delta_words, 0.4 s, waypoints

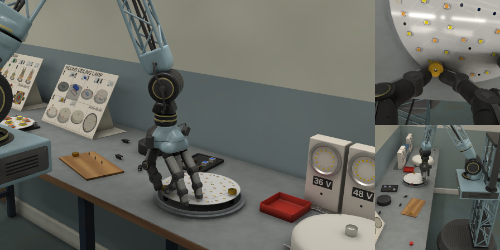R -52 513 1213, -1 100 0, 76 1 -64, 9, tips 0 -21 174, 30 97 175, 0 12 176, -30 98 174. Camera 570, 1 27 96, 100 -2 0

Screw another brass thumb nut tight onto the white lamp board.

R right 4 down 1 away 4 cw 1 tipright 1 close 9t500527488i500497501m500463477r500496502
